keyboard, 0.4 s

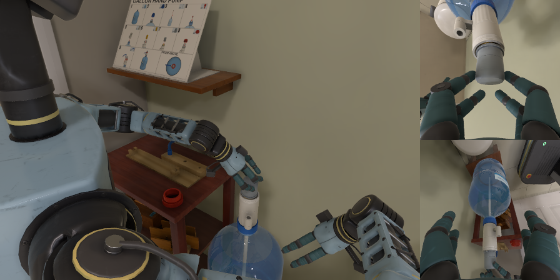R 247 559 484, -31 84 45, -83 0 -56, 112, tips 19 -66 131, 19 66 131, -19 66 131, -19 -66 131. L 129 483 671, 68 73 13, -6 -12 99, 42, tips 18 29 131, 19 -29 131, -19 -16 129, -19 17 129. Base. Camera 1453, -1 46 89, 100 1 0

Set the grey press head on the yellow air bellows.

L> f5 w3 k5 x15 index 0 -1 0 middle 0 -1 0
